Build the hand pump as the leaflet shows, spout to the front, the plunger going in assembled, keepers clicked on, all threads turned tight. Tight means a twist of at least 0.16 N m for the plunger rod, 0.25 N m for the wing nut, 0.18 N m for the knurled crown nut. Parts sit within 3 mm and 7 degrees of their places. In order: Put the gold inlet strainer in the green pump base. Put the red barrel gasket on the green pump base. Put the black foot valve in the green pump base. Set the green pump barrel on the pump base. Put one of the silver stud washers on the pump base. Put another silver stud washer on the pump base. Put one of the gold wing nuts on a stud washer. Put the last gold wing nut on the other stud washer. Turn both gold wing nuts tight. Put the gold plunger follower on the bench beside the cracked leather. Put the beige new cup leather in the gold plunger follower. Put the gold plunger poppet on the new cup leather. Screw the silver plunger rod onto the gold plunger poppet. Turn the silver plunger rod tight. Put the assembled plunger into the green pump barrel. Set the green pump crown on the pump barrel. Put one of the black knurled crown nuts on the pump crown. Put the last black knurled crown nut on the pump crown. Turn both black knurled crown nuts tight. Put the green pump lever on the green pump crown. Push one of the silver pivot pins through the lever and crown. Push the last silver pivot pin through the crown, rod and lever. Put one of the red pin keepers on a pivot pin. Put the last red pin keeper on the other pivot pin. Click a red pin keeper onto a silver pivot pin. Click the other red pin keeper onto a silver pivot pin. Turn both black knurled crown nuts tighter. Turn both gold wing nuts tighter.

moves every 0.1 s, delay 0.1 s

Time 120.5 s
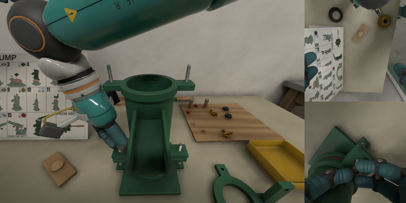C530 R480557293524597501429517568002t500489629i512509631m488506630e536477286 L436483299500600500501500400114t500567646i512435647m488435647e378444254 E500530

R501499499
R501501500
hold
R500501500
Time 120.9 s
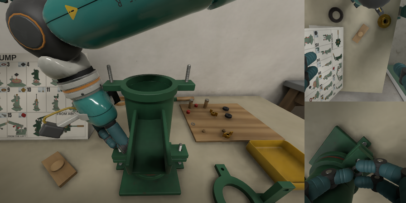C530 R480557293524597501429517568001t500489629i512509631m488506629e537476286 L436483299500600500501500400114t500567646i512435647m488435647e378444254 E500530

hold
hold
R501502500
R501503500
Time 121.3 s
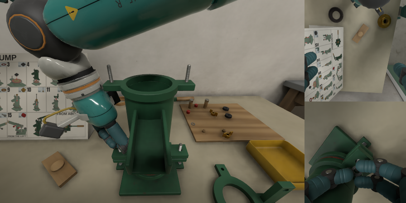C530 R480557293524597501429517568001t500489629i512509630m488506629e537476286 L436483299500600500502500400114t500567646i512435647m488435647e378444254 E500530

R501504500
R502504500
hold
R502502500
